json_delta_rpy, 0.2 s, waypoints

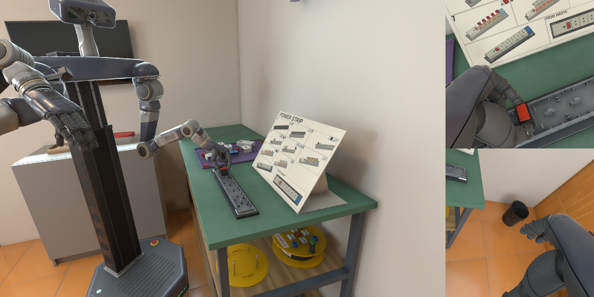R 321 -261 313, 0 0 -100, 98 17 0, 96, tips 15 -12 123, 21 106 124, 4 106 125, -13 107 122, -28 104 102. L 442 237 51, 30 -27 -92, -70 -71 -3, 14, tips 14 -27 124, 15 -66 125, 6 -45 63, -10 -43 56, -22 -42 51. Base. Camera 911 -516 454, -50 80 -33, 86 51 -6

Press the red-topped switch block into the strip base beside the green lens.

{"right": {"thumb": {"thumb_x": 0.0, "thumb_y": 0.1, "thumb_z": 0.0}}, "left": {"position": {"x": -0.1, "y": 0.4, "z": -4.3}, "grip": 0.00, "thumb": {"thumb_x": 2.5, "thumb_y": -19.9, "thumb_z": -6.0}, "index": {"index_x": 3.1, "index_y": 18.5, "index_z": -6.1}, "middle": {"middle_x": 0.0, "middle_y": 0.5, "middle_z": 0.3}, "ring": {"ring_x": -0.3, "ring_y": 0.5, "ring_z": 0.5}, "little": {"little_x": 0.7, "little_y": 0.8, "little_z": 0.7}}}
